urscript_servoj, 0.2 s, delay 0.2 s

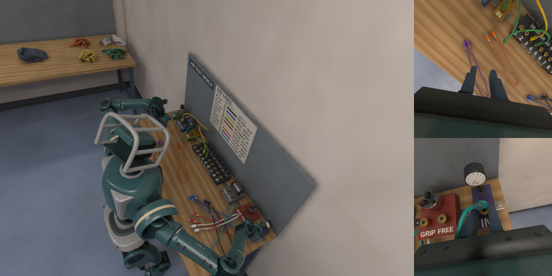R joints 88 65 -118 99 -146 33 -106, 564 -366 63, 70 0 -72, -2 -100 -1, 21. L joints 121 90 -97 132 -89 103 -112, 333 382 284, 25 14 -96, 46 -89 0, 27. Torso joints 462. Base. Camera -125 -667 1344, 43 56 -70, 86 -50 13
servoj([1.5376, 1.1335, -2.0662, 1.7307, -2.5510, 0.5700, -1.8502]) # right
rq_move(207) # right
servoj([2.1195, 1.5778, -1.6848, 2.3069, -1.5534, 1.7968, -1.9573]) # left
rq_move(193) # left
set_torso([0.462])
set_base([0.000, 0.000, 0.0000])

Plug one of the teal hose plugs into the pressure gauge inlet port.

servoj([1.5471, 1.1372, -2.0639, 1.7405, -2.5415, 0.5856, -1.8525]) # right
rq_move(255) # right
servoj([2.1191, 1.5786, -1.6854, 2.3075, -1.5543, 1.7958, -1.9576]) # left
set_base([0.000, 0.000, -0.0001])
